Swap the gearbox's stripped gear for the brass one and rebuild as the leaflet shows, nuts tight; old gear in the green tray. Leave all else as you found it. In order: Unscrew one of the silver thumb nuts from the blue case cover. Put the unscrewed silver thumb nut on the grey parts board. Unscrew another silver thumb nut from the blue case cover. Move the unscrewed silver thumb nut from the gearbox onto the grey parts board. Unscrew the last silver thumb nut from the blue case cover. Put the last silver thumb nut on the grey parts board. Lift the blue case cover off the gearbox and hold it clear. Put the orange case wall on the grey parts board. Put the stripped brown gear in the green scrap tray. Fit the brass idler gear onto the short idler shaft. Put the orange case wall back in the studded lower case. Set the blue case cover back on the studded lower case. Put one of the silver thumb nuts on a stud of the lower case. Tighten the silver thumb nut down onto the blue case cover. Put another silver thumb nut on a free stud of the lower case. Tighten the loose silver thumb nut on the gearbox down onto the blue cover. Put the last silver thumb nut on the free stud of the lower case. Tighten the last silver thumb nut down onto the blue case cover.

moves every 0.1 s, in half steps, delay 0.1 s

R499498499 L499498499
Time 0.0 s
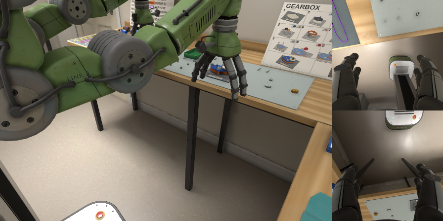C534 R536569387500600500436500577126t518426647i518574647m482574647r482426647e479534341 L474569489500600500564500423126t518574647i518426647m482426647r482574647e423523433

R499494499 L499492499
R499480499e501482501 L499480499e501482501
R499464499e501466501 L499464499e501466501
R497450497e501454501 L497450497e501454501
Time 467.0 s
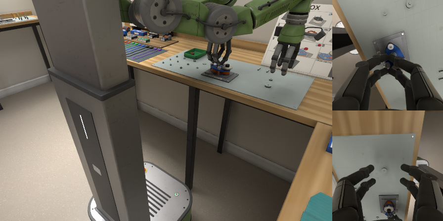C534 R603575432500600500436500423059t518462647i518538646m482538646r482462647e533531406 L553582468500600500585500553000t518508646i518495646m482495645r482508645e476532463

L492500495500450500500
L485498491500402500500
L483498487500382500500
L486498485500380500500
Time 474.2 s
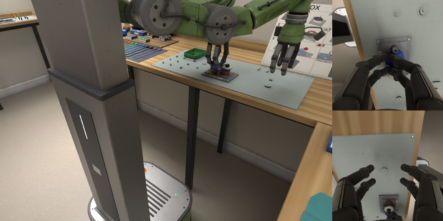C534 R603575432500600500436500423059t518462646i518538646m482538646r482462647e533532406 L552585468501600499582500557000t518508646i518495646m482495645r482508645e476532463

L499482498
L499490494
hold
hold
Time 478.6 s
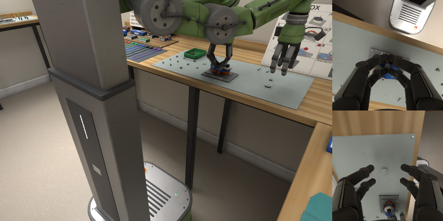C534 R603575432500600500436500423059t518462647i518538646m482538646r482462647e533532406 L553585460500600500407500536000t518508646i518495646m482495645r482508645e476518460

L484516508498596501500
L483514511498618501500
L485514514498622501500
L487514517499622503500
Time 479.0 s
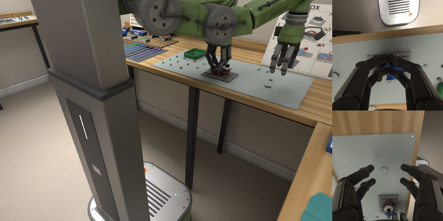C534 R603575432500600500436500423059t518462647i518538646m482538646r482462647e533532406 L551585462501600500440500580000t518508646i518495646m482496645r482509645e474521461

L493514519499622503500
L495514519499624503500
L500514519499622503500
L506514517502622503500
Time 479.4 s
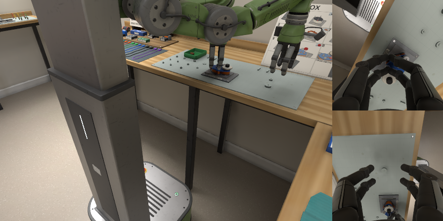C534 R603575432500600500436500423059t518462647i518538646m482538646r482462647e533532406 L550585466501600500524500597000t518508646i518495646m482495645r482509645e473525462

L508512514501614502500
L505496509501574502500
L499482503501522502500
L492482495501456502500
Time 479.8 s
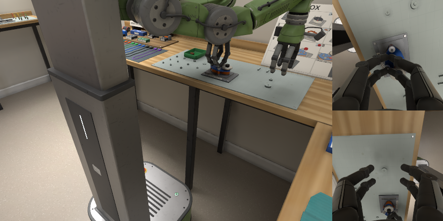C534 R603575432500600500436500423059t518462647i518538646m482538646r482462647e533532406 L552585468500600499584500555000t518508646i518495646m482495645r482508645e475528463

L485490488500406500500
L485496483500386500500
L488498481500382500500
L494498483500380500500
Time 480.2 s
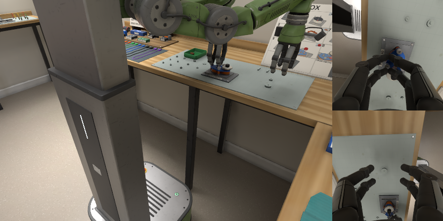C534 R603575432500600500436500423059t518462647i518538646m482538646r482462647e533532406 L550582466500600500533500595000t518508646i518495646m482495645r482508645e473523462

L498500482500380500500
L504500483500380500500
L507498484500380500500
L509498488498380501500
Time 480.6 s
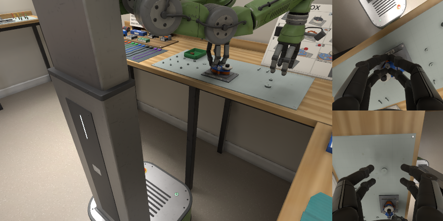C534 R603575432500600500436500423059t518462646i518538646m482538646r482462647e533532406 L551583462500600500447500585000t518508646i518495646m482495645r482508645e474519461

L510500489499388498500
L506516494500430500500
L499528498500482500500
L489522502500544500500
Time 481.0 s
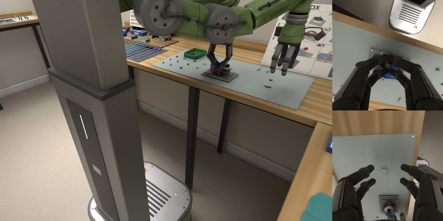C534 R603575432500600500436500423059t518462647i518538646m482538646r482462647e533532406 L553584460500600500407500537000t518508646i518495646m482495645r482508645e476517460

L483516506500594500500
L481514512498618501500
L483514515499622503500
L487514517499622503500
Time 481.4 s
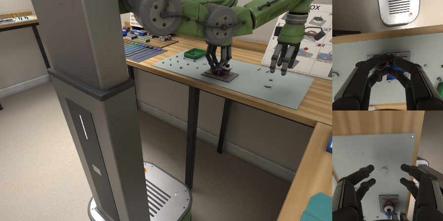C534 R603575432500600500436500423059t518462646i518538646m482538646r482462647e533532406 L551585462501600500449500586000t518508646i518495646m482495645r482509645e473521461

L491514520499624503500
L495514519499622503500
L500514519501622502500
L504514518501622502500
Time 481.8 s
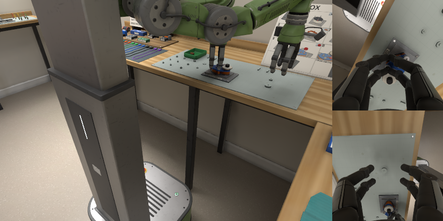C534 R603575432500600500436500423059t518462646i518538646m482538646r482462647e533532406 L550585466501600500535500594000t518508646i518495646m482495645r482508645e473525463

L508512514501616502500
L505496509502574503500
L500482504
L499482498
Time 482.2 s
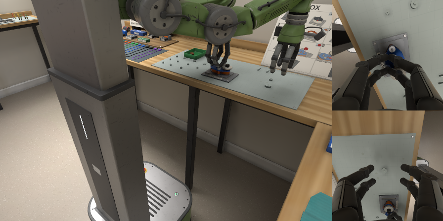C534 R603575432500600500436500423059t518462647i518538646m482538646r482462647e533532406 L552584468500600500584500553000t518508646i518495646m482495645r482508645e475526463

L499490494
L497496495
hold
hold
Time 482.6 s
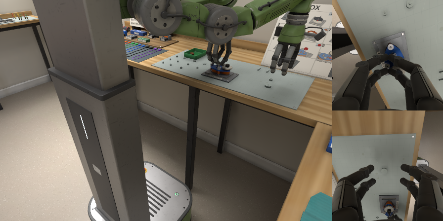C534 R603575432500600500436500423059t518462647i518538646m482538646r482462647e533532406 L553582468500600500585500553000t518508646i518495646m482495645r482508645e476526463

hold
L492500495500452500500
L486498490500402500500e489494497
L484498486500382500500e488500496
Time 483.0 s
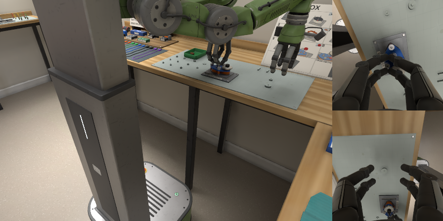C534 R603575432500600500436500423059t518462647i518538646m482538646r482462647e533532406 L552582467500600500570500572000t518508646i518495646m482495645r482508645e475525463

L487498487500380500500e491504496
L493500485500380500500e495504496
L499500484500380500500e500500496
L502500485500380500500e504500495
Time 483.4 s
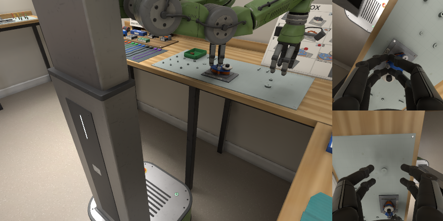C534 R603575432500600500436500423059t518462646i518538646m482538646r482462647e533532406 L550582464500600500499500600000t518508646i518495646m482495645r482508645e473525462

L505498485500380500500e507496496
L509498485500382500500e511492495
L512500488500388500500e514496496
L506516494500430500500
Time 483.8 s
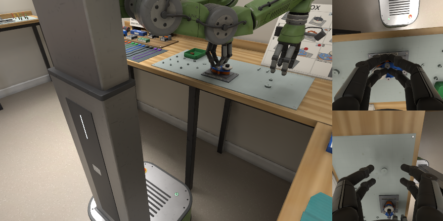C534 R603575432500600500436500423059t518462647i518538646m482538646r482462647e533532406 L552582461500600500416500554000t518508646i518495646m482495645r482508645e476524461

L499528498499482498500
L489522502499544498500
L481516507500594500500
L481514512499618503500
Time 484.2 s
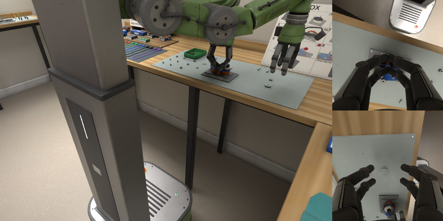C534 R603575432500600500436500423059t518462647i518538646m482538646r482462647e533532406 L552585461501600500417501556000t518508646i518495646m482495645r482509645e474527461

L483514515499622503500
L487514517499622503500
L491514520499622503500
L496514521499622503500
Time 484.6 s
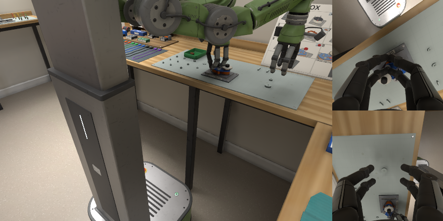C534 R603575432500600500436500423059t518462646i518538646m482538646r482462647e533532406 L550585464501600500491500600000t518508646i518495646m482495645r482508645e473532462

L501514521501622502500
L504514518501622502500
L508510514502614503500
L505496509502574503500
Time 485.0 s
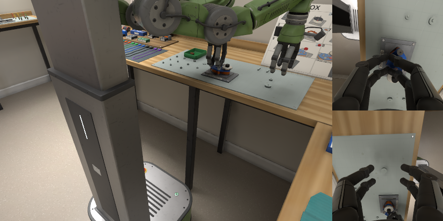C534 R603575432500600500436500423059t518462647i518538646m482538646r482462647e533532406 L552585467501600499571500570000t518508646i518495646m482495644r482507644e476535463

L500482504
L499482498
L499488494
hold
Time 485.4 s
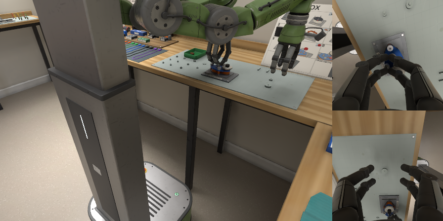C534 R604575432500600500436500423059t518462646i518538646m482538646r482462647e533532406 L553583468500600500585500553000t518508646i518495646m482495645r482508645e477534463

hold
hold
hold
L492500498500452500500
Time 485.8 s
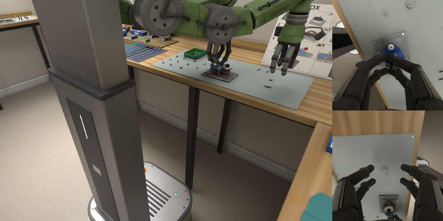C534 R603575432500600500436500423059t518462647i518538646m482538646r482462647e533532406 L553582468500600500585500553000t518508646i518495646m482495645r482508645e477533463

L484500493500404500500
L484500489500386500500
L489498486500386500500
L494498483500384500500
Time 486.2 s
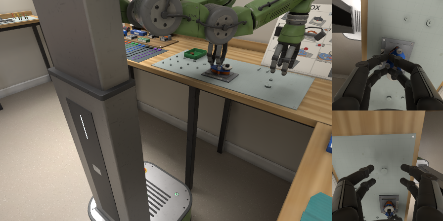C534 R603575432500600500436500423059t518462647i518538646m482538646r482462647e533532406 L551583466500600500544500590000t518508646i518495646m482495645r482508645e474531463

L497502483500390500500
L498518489500432500500
L496534498500482500500
L494526506499544498500
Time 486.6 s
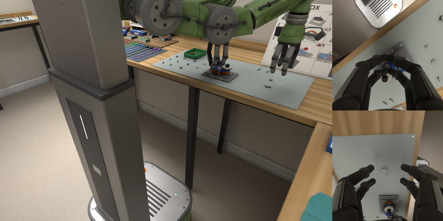C534 R603575432500600500436500423059t518462647i518538646m482538646r482462647e533532406 L550584463500600500474500597000t518508646i518495646m482495645r482508645e473528461

L492520514500592500500
L495520519499614503500
L500520519500618504500
L504520518502620503500
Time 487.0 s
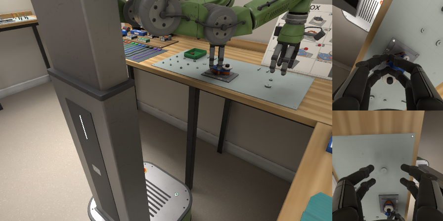C534 R603575432500600500436500423059t518462647i518538646m482538646r482462647e533532406 L551585466502600499536500593000t518508646i518495646m482495644r482508644e474532463

L507516515502612503500
L503498512502572503500
L498482508
L498480501501506502500
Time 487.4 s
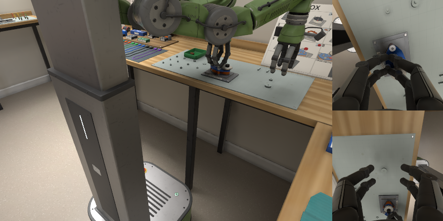C534 R603575432500600500436500423059t518462647i518538646m482538646r482462647e533532406 L552585468501600499584500555000t518508646i518495646m482495645r482508645e476533463

L500486496
L499496494
hold
hold
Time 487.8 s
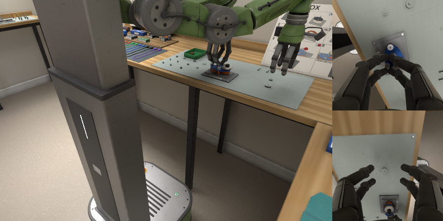C534 R603575432500600500436500423059t518462647i518538646m482538646r482462647e533532406 L553582468500600500585500553000t518508646i518495646m482495645r482508645e476532463

hold
L492500498500458500500e494502499
L485498495500416500500
L485498491500402500500
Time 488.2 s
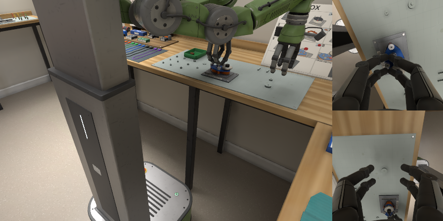C534 R603575432500600500436500423059t518462646i518538646m482538646r482462647e533532406 L552583467500600500572500569000t518508646i518495646m482495645r482508645e475532463

L486498490500400500500
L492498486500398500500
L496502486500406500500
L498520492500442500500
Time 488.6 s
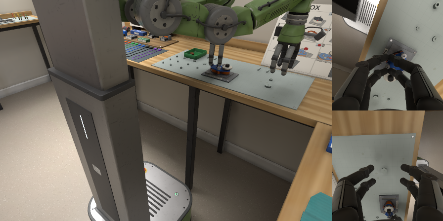C534 R603575432500600500436500423059t518462647i518538646m482538646r482462647e533532406 L550582465500600500506500600000t518508646i518495646m482495645r482508645e473528462

L496534498500486500500
L496526505500538500500
L495520510498580501500
L498520515499600503500
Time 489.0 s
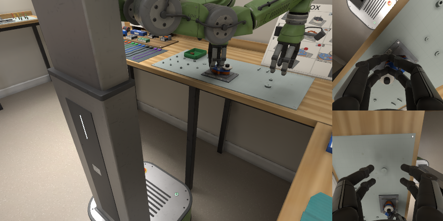C534 R603575432500600500436500423059t518462647i518538646m482538646r482462647e533532406 L550585465502600500509500600000t518508646i518495646m482496644r482508644e473530462

L501518516500602504500
L504518514502604503500r500499501
L507516512502596503500m500501501
L502498508502562503500m500501501
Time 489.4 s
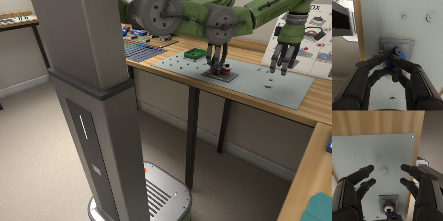C534 R603575432500600500436500423059t518462647i518538646m482538646r482462647e533532406 L552585468502600499574499567000t518508646i518495646m482495644r482507644e475533463

L498482504r500500501
L499480498501506502500m500501500
L501488494
Lr500498499
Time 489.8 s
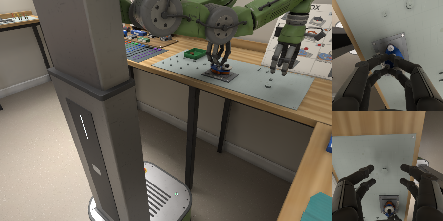C534 R604575432500600500436500423059t518462646i518538646m482538646r482462647e533532406 L553583468500600500585500553000t518508646i518495646m482494646r482508645e476532463

L496498498m500502499
Lr500497499
hold
L498496501i500503498r500498499
